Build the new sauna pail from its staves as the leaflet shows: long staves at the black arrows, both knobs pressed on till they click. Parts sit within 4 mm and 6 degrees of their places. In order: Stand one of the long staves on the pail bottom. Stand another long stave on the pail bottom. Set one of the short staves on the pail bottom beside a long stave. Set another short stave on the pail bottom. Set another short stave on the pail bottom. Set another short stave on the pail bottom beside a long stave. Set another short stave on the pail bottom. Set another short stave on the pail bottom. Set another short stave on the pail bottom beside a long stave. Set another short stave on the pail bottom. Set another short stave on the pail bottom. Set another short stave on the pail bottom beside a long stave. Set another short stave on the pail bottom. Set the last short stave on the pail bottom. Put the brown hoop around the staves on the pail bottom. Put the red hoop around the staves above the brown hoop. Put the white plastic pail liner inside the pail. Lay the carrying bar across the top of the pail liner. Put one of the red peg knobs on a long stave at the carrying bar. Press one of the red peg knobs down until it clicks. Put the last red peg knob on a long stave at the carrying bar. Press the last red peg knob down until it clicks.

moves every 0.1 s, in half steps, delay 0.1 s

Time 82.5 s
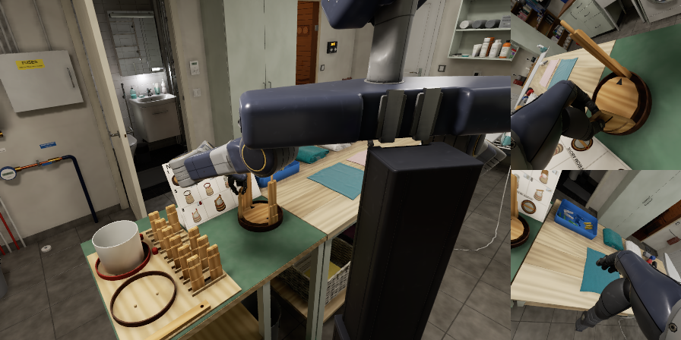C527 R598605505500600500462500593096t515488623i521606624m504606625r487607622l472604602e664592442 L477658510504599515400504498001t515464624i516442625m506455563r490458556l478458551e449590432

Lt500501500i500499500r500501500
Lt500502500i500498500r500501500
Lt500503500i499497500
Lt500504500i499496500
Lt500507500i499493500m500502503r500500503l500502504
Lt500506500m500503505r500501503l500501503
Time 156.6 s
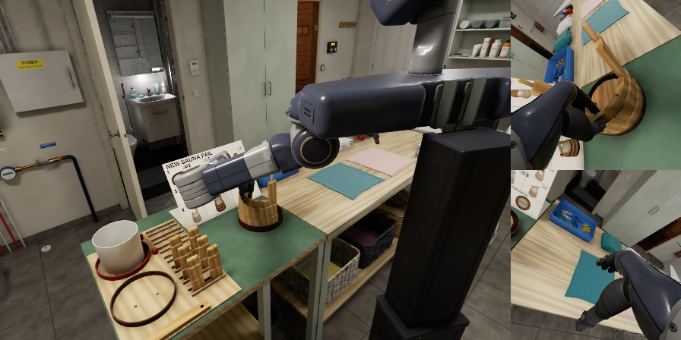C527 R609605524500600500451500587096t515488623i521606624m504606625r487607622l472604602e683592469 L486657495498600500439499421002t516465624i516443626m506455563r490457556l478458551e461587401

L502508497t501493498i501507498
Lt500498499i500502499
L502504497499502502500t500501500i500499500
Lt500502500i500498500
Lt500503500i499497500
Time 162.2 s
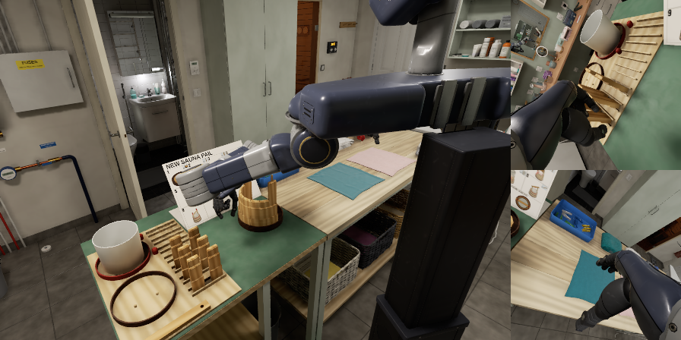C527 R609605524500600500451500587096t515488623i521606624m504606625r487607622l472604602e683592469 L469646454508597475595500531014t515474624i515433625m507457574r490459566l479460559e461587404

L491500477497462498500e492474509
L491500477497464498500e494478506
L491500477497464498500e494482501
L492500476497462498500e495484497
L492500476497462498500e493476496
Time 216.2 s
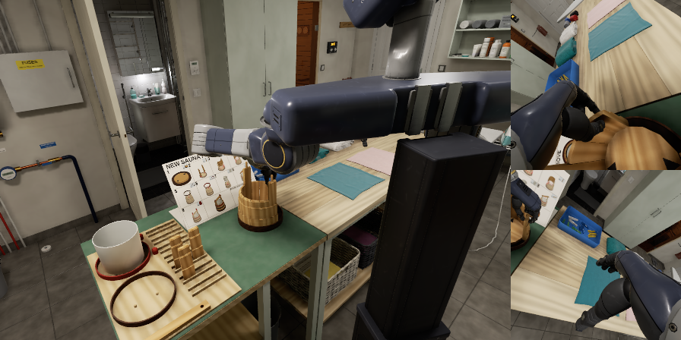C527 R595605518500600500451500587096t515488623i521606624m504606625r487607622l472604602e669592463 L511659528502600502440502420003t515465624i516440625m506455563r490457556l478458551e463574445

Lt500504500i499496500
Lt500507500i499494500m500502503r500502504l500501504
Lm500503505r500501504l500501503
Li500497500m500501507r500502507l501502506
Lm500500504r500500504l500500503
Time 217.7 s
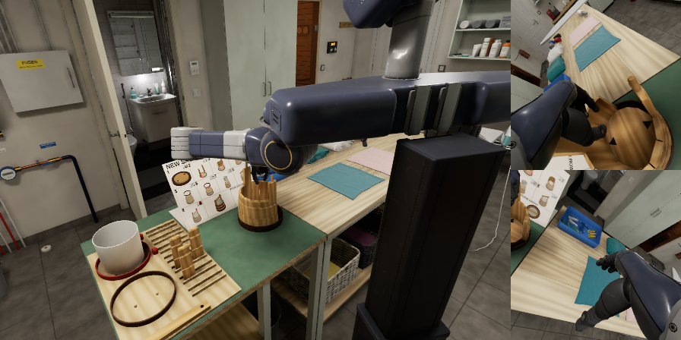C527 R595605518500600500451500587096t515488623i521606624m504606625r487607622l472604602e669592463 L499645511502600500420502440013t515473624i515433625m506457573r490460566l478461559e451570430

L449504427496538500500
L449502427497538501500e486504465
L449502427497536501500
L449500427496536500500
L449502427496538500500
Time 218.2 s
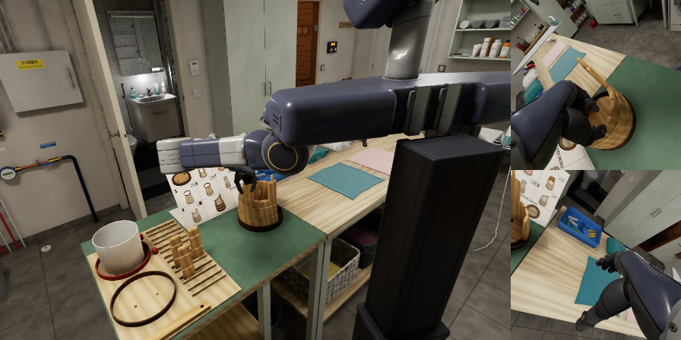C527 R595605518500600500451500587096t515488623i521606624m504606625r487607622l472604602e669592463 L484646492502600497404501472014t515473624i515433625m506457574r490460566l478461560e446573417

L449502427497538501500e493494477
L449502427497536501500e493490477
L449502427497536501500e494492480
L449502427496536502500e495492482
L449500427496536502500e495488485
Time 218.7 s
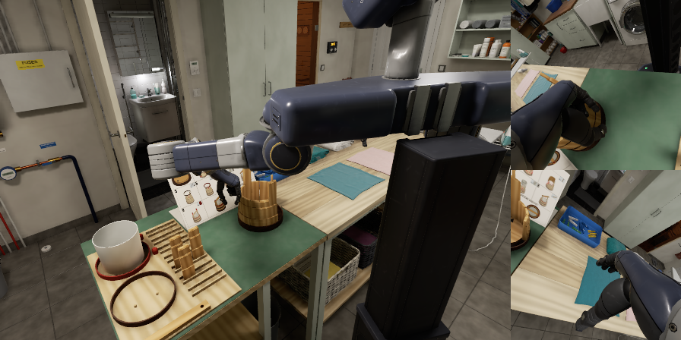C527 R595605518500600500451500587096t515488623i521606624m504606625r487607622l472604602e669592463 L470646472501600495400501507014t515473624i515433625m506457574r490460566l478461560e444572409

L449500427496536502500e496488481
L449502427496536502500e496486481
L450502426496536502500
L451500428497536501500
L451500428497536501500
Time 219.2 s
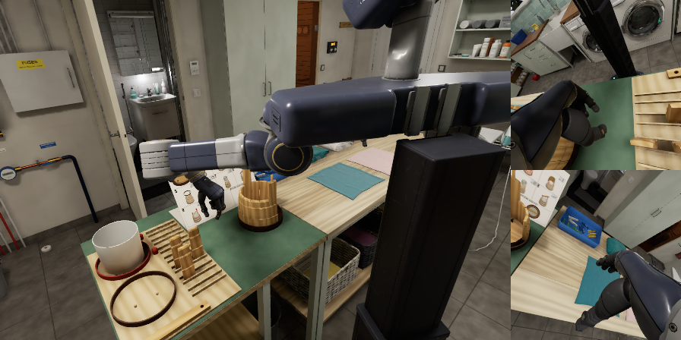C527 R595605518500600500451500587096t515488623i521606624m504606625r487607622l472604602e669592464 L455646452497600494409500540014t515473624i515433625m506457574r490460566l478461560e442568401

L449500427496536502500e498480477
L451500428498536503500e498478477
L452502430499536502500e499482476
L455506433499534502500e500486474
L465516447499526502500e501494484
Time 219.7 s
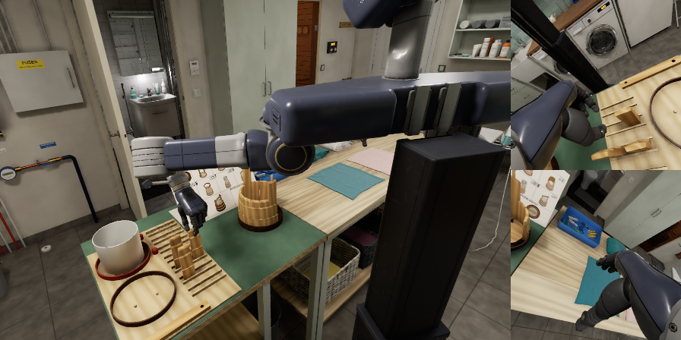C527 R595605518500600500451500587096t515488623i521606624m504606625r487607622l472604602e668592464 L440647433494600494428500569014t515473624i515433625m506457574r490460566l478461560e442563393

L478522464499518502500e501502491
L488514481499510502500e500504500
Le500506500
hold
hold
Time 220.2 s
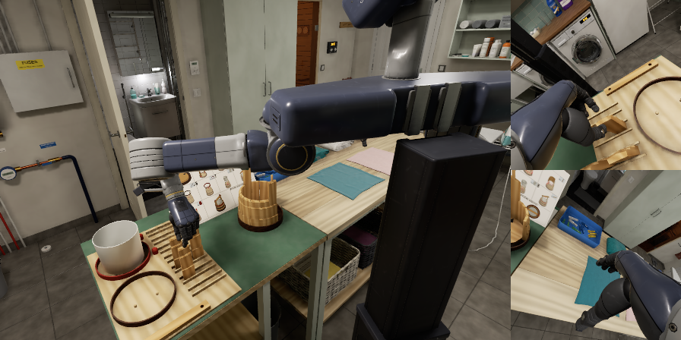C527 R595605518500600500451500587096t515488623i521606624m504606625r487607622l472604602e668592464 L435651426492600494437500577014t515473624i515433625m506457574r490460566l478461560e442563390

hold
hold
L504500498
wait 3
L501514498
L501530498498500499500
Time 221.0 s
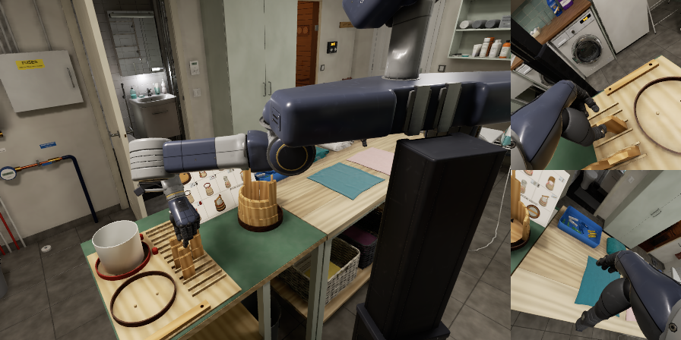C527 R595605518500600500451500587096t515488623i521606624m504606625r487607622l472604602e668592464 L436651426492600494437500577014t515473624i515433625m506457574r490460566l478461560e442563389

L503534499
L503530499
L501518498
hold
hold
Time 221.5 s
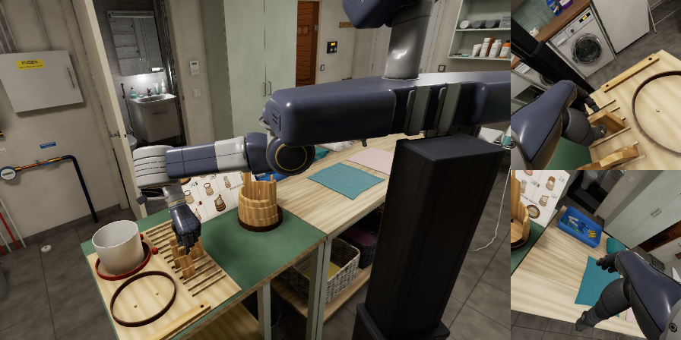C527 R595605518500600500451500587096t515488623i521606624m504606625r487607622l472604602e668592464 L435659426493599493437501577014t515473624i515433625m506457574r490460566l478461560e442569392

Lt500497500i500504500
Lt500496500
Lt500496500i500505500
Lt500496500i500505500
Lt500497500i500505500
Lt500497500i500505500
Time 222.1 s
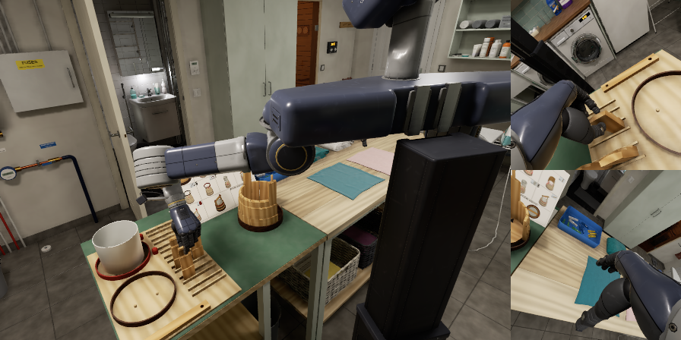C527 R595605518500600500451500587096t515488623i521606624m504606625r487607622l472604602e668592464 L435659426493599493437501577007t515469624i515438625m506456574r490460566l478461560e442569392

Lt500496500i501505500
Li501505500
Lt500499499i500503499
Lt501495498i501506497m500500498r500500498l501499498
Lt501492497i501508496m500500497r500500497
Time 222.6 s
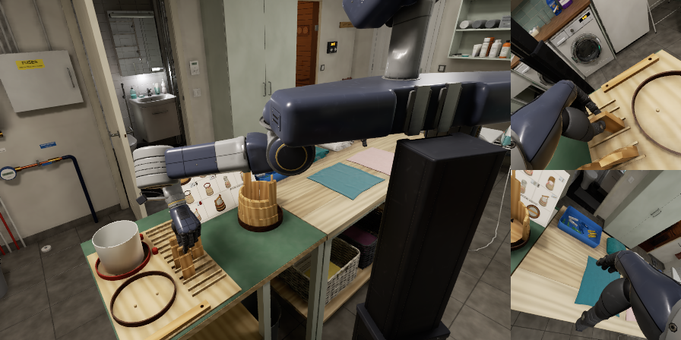C527 R595605518500600500451500587096t515488623i521606624m504606625r487607622l472604602e668592464 L435658426493599493437501577002t515467625i516443626m506456574r490460566l478461560e442569392

Li501507498m500500497l501499497
Lt501492498i501507498m500500497r500500497l501500497
Lm500500497r500500497
Lm500500497l500500498
L504494498m500500497r500500497l500500498
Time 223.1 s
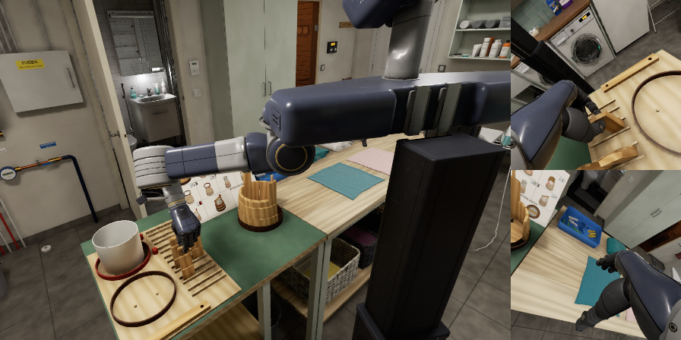C527 R595605518500600500451500587096t515488623i521606624m504606625r487607622l472604602e668592464 L435659426493599493437501577001t515466624i516443625m506456570r490460562l479461556e442569392

L506476499e498480499
L515458502502498501500m500500497r500499497l500499498e498468492
L548458509503496502500e500474486
L582470516503492502500e500488493
L598482522502490504500m500500497r500499498l500499498e500496504
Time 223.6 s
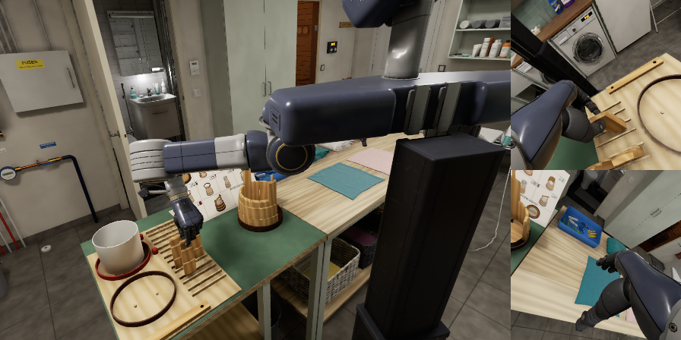C527 R595605518500600500451500587096t515488623i521606624m504606625r487607622l472604602e668592463 L440652428492600494435499576001t515466624i516443625m507456566r490459558l478460553e442564389

L603488525502490504500e499502509
L605490524503490502500e499508516
L604492523503490502500m500499499r500498499e500514519
L602490526503490502500e500512531
L599492530503488502500e500514540
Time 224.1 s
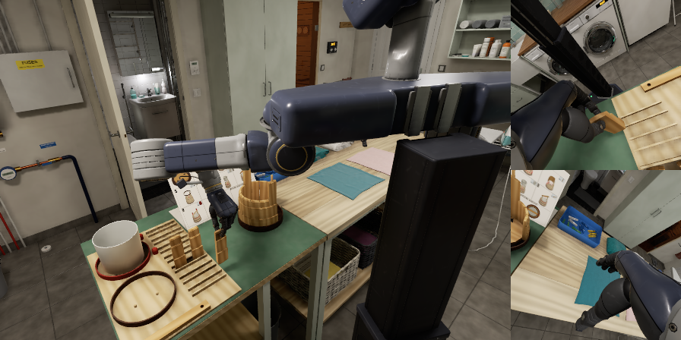C527 R595605518500600500451500587096t515488623i521606624m504606625r487607622l472604602e668592464 L468648434489599496429495570002t515466624i516443625m507456563r490458556l478459551e442564392

L599492534503488502500e503518552
L596490542503490502500e505516563
L591490551503490502500e511518573
L586492559503488502500e516518579
L580492567505488503500e524514586
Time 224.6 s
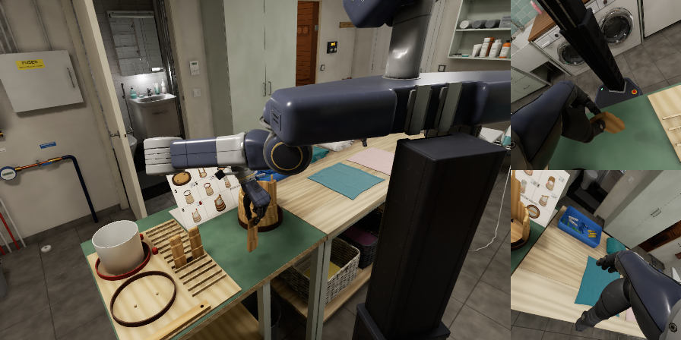C527 R595605518500600500451500587096t515488623i521606624m504606625r487607622l472604602e668592463 L493646444486599497423491563002t515466624i516443625m507455563r490457556l478459551e443568408

L575492571505488503500e530510588
L568490576503488502500e537508587
L562490582503490502500e542508583
L558492584505490503500e548506580
L555492585504490505500e553502576
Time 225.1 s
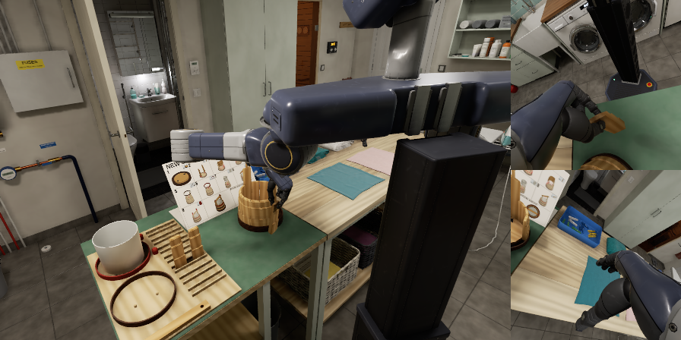C527 R595605518500600500451500587096t515488623i521606624m504606625r487607622l472604602e669592464 L515644467483598498416486553002t515466624i516443625m507455563r490457556l478459551e452571432

L551492587502490504500e558502572
L550496586503490502500e561500567
L535512584505490503500e561506557
L516528576504492505500e554516541
L493538552e539522525
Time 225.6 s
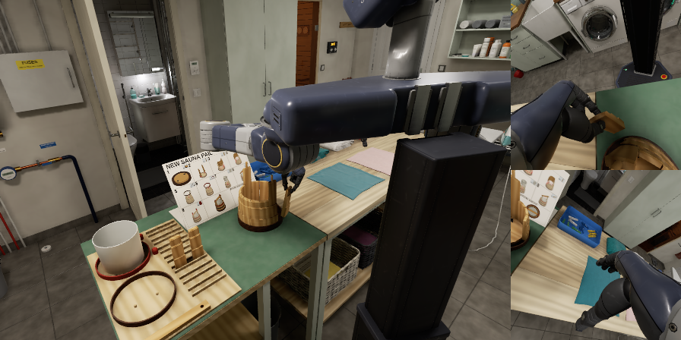C527 R595605518500600500451500587096t515488623i521606624m504606625r487607622l472604602e669592463 L529644492479598498412482544002t515466624i516443625m507455563r490457556l478459551e469572451

L480538528503498499500e518518509
L483524508e504512500
L491508499
hold
L499498497
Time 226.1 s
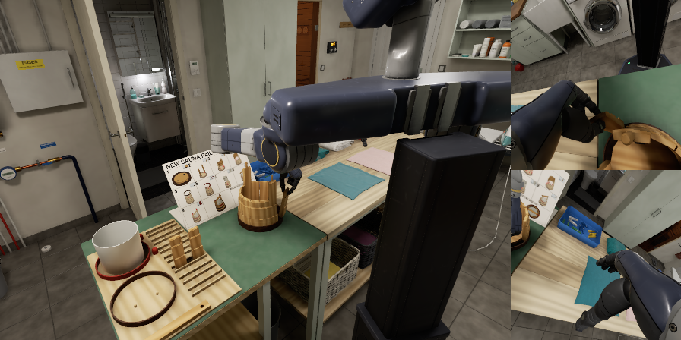C527 R595605518500600500451500587096t515488623i521606624m504606625r487607622l472604602e669592463 L527652500479598499411481542002t515466624i516443625m507455563r490457556l478459551e474576454

hold
hold
hold
L497498498
hold
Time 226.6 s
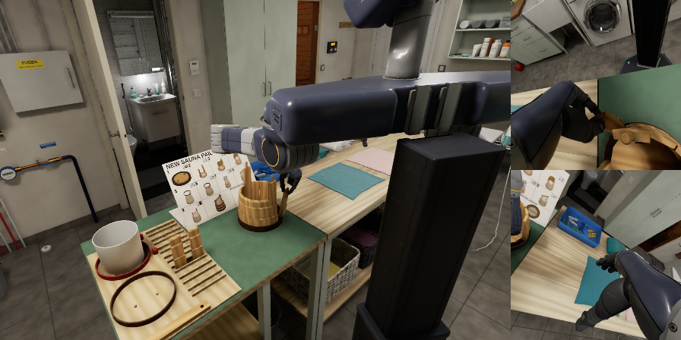C527 R595605518500600500451500587096t515488623i521606624m504606625r487607622l472604602e669592463 L527652500479598499411481542002t515466624i516443625m507455563r490457556l478459551e474576454

hold
hold
L492500497
L484502499498498499500
L481504500
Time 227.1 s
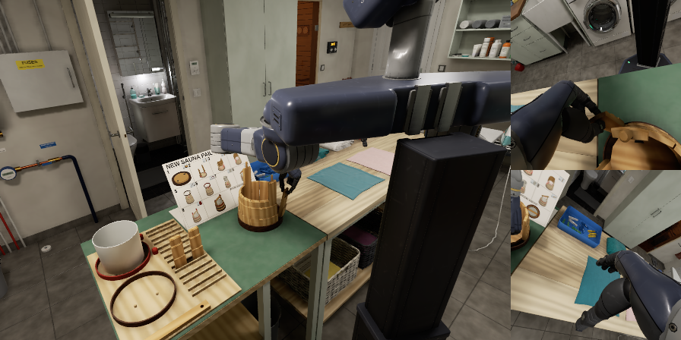C527 R595605518500600500451500587096t515488623i521606624m504606625r487607622l472604602e669592463 L526652500479598499411481542002t515466624i516443625m507455563r490457556l478459551e474576454

L484504499
L488506500
L494506498
L499504497
L500504496
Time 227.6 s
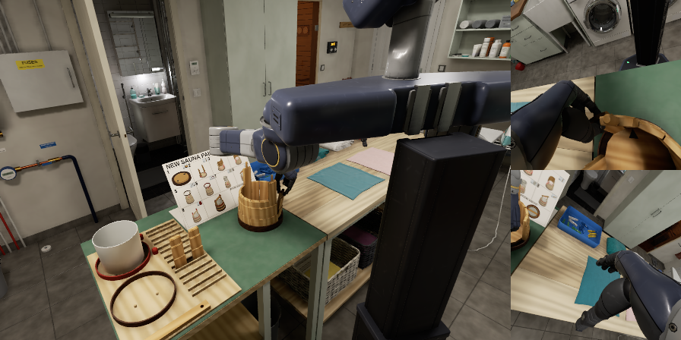C527 R595605518500600500451500587096t515488623i521606624m504606625r487607622l472604602e669592463 L522653501479598498411482541002t515466624i516443625m507455563r490457556l478459551e473577453

L504502493
L508502491
L511502490
L508502491
L500502496498500496500
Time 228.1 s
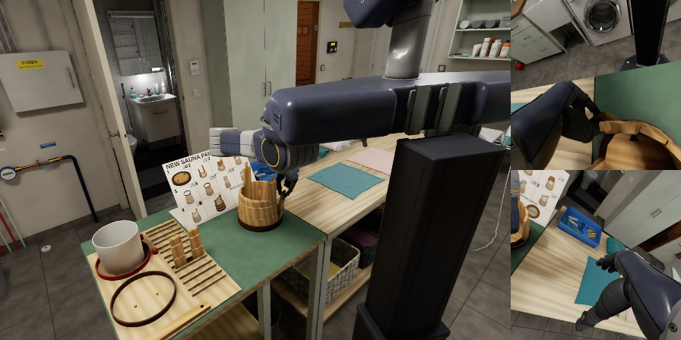C527 R595605518500600500451500587096t515488623i521606624m504606625r487607622l472604602e669592463 L524654500479598498411482541002t515466624i516443625m507455563r490457556l478459551e473578453

L492502502495500492500
L482502505496500488500
L476502508494500484500
L473504509493500481500
L476506508492500483500
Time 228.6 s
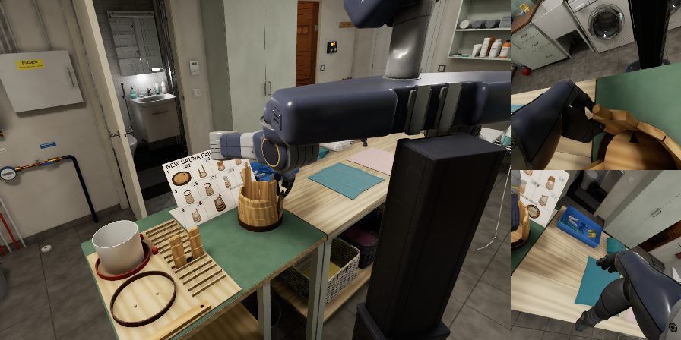C527 R595605518500600500451500587096t515488623i521606624m504606625r487607622l472604602e669592463 L521655501488599494409491541002t515466624i516443625m507455563r490457556l478459551e474581452

L483504504495500490500
hold
hold
hold
L498500499500504500500
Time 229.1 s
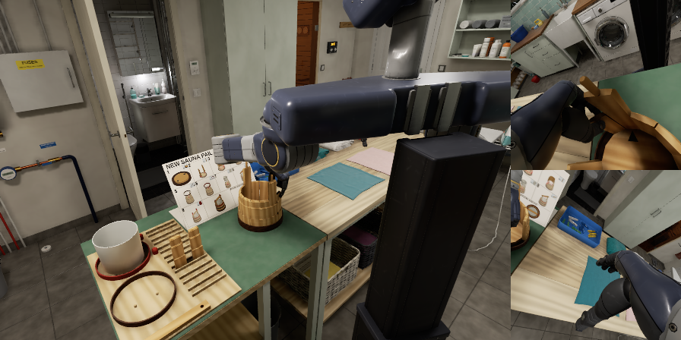C527 R595605518500600500451500587096t515488623i521606624m504606625r487607622l472604602e669592463 L518657502496599490409501542002t515466624i516443625m507455563r490457556l478459551e475584453

L497502501501506498500
L498506499501504498500
L499508497501504498500t501494498i501505498
Lt500498500i500502500
L499500497500500500500t500501500i500499500
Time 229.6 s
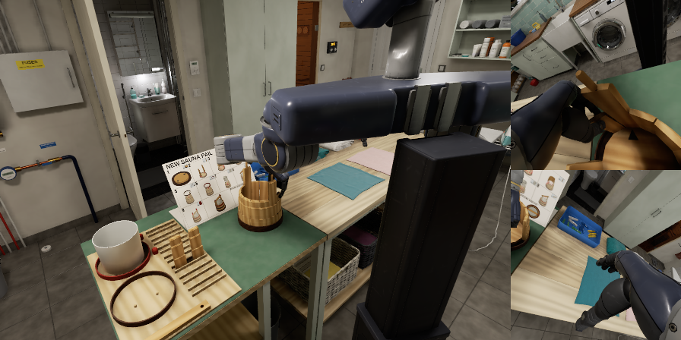C527 R595605518500600500451500587096t515488623i521606624m504606625r487607622l472604602e669592463 L518658503497600491410502545002t515466624i516443625m507455563r490457556l478459551e477584453

L499500497t500502500i500498500
Lt500503500i500497500
Lt500504500i499496500
Lt500506500i499492500m500502503r500502504l500500503
Lt500504500m500501504l500501503
Lm500501508r500502507l501502506
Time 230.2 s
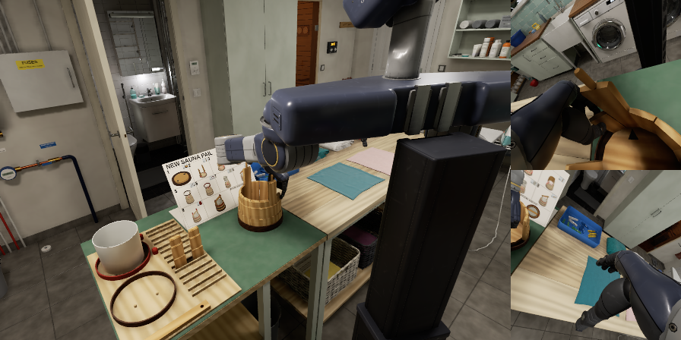C527 R595605518500600500451500587096t515488623i521606624m504606625r487607622l472604602e669592463 L518658503497600491411502545010t515471624i515438625m507455563r490457556l478459551e477585453

Lm500500505r500500504l501501504
L499494497r500500504l500500503
L501480498m500500502l500500502e498484503
L500462500r500500502
L500438500m499500502r500500502
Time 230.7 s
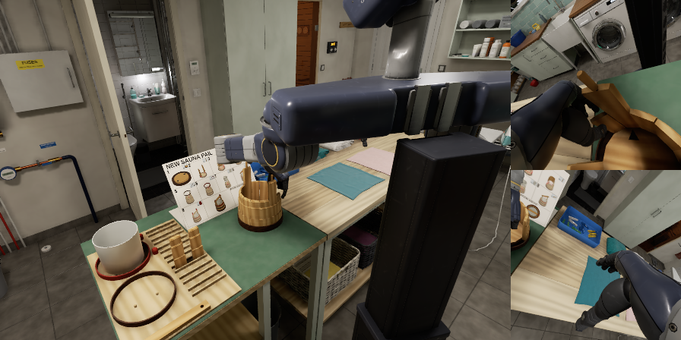C527 R595605518500600500451500587096t515488623i521606624m504606625r487607622l472604602e669592463 L518657503497600491411502545014t515473624i515433625m507457570r490459564l478460557e476583454

L499420497m499500502l500500501
L499406497m500500502r500501501e483454501
L499396494m500500502e483446501
L494394491l501501501e482446495
L484402485500502500500e481452493
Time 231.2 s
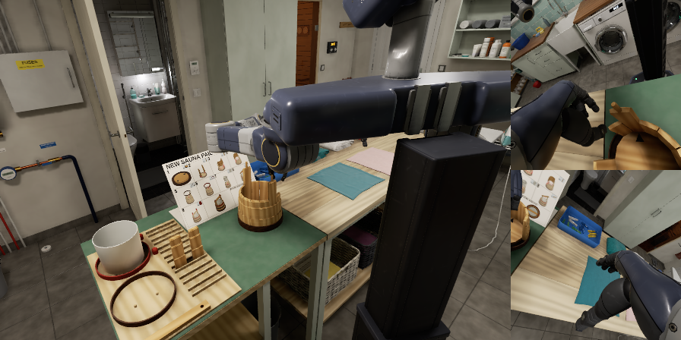C527 R595605518500600500451500587096t515488623i521606624m504606625r487607622l472604602e669592463 L518637503497600491411501545014t515473624i515433626m506457573r490459566l478460559e471572453

L457434468501508498500e466470471
L429472448501512498500e454490457
L415504439501512498500e450500447
L414524441503512499500
L416532442503512499500
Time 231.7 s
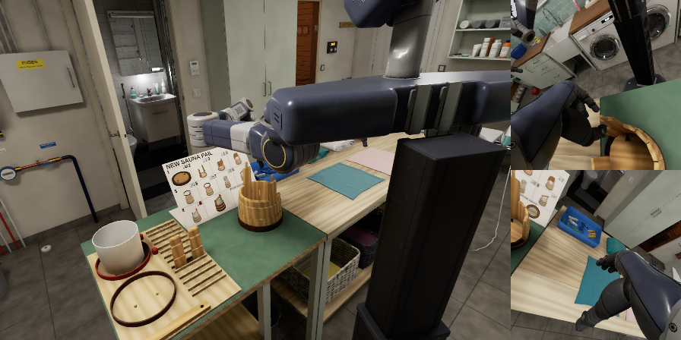C527 R595605518500600500451500587096t515488623i521606624m504606625r487607622l472604602e669592463 L504620493497600493414501552014t515473624i515433626m506457574r490460566l479461560e459565443

L417534440501512498500e466516445
L418534439501514498500e470510446
L419534441503514499500e474506448
L419534441502512501500e477506450
L417534440502512501500e481506452
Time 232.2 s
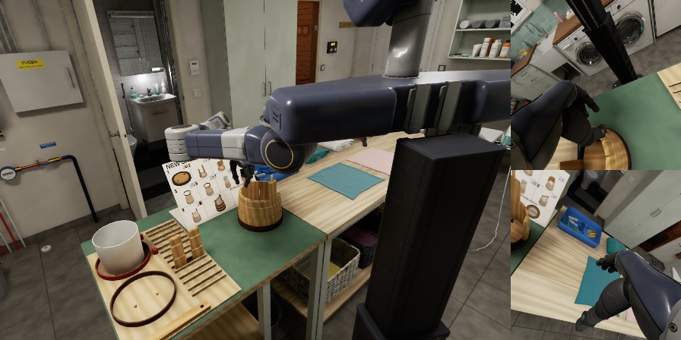C527 R595605518500600500451500587096t515488623i521606624m504606625r487607622l472604602e669592463 L480630478498600496421501562014t515473624i515433626m506457574r490460566l479461560e449568426

L417532440503514499500e484506454
L417532440503514499500e487508456
L417534440503512499500e490508460
L419534441503512499500e492506464
L422534444500512500500e496508469
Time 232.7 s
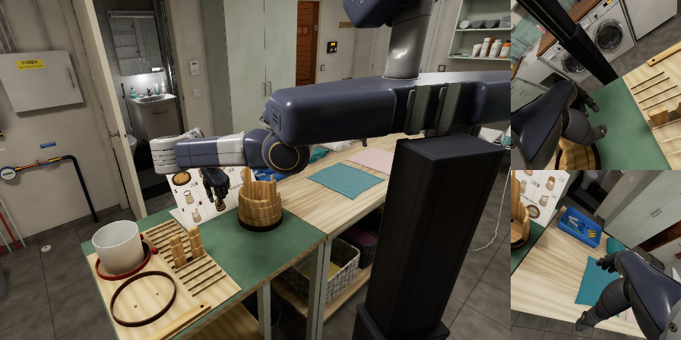C527 R595605518500600500451500587096t515488623i521606624m504606625r487607622l472604602e669592463 L456639462499600499430500571014t515473624i515433626m506457574r490460566l479461560e444570411

L429536448500512500500e499512476
L445538460503508499500e500514486
L465534473502506501500e500510496
L485520486
hold
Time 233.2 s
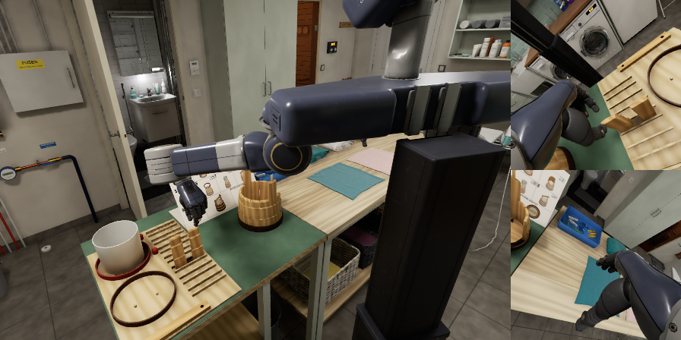C527 R595605518500600500451500587096t515488623i521606624m504606625r487607622l472604602e669592464 L439649450500600500436500577014t515473624i515433626m506457574r490460566l479461560e443573405

hold
hold
L501498498
hold
L503508499
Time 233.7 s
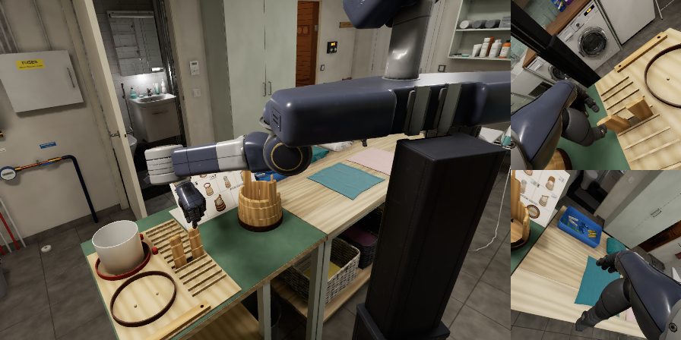C527 R595605518500600500451500587096t515488623i521606624m504606625r487607622l472604602e668592464 L438651450499600500437499577014t515473624i515433626m506457574r490460566l479461560e443573405

L506522499
L506532499499500497500
L503534499
L501526498
hold
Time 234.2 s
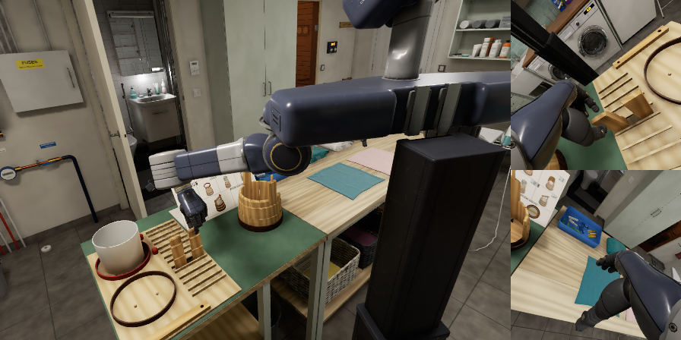C527 R595605518500600500451500587096t515488623i521606624m504606625r487607622l472604602e668592464 L439657450501600500437501577014t515473624i515433626m506457574r490460566l479461560e444577407

hold
Lt500497500i500505500
Lt500496500
Li500506500
Lt500496500i501506500
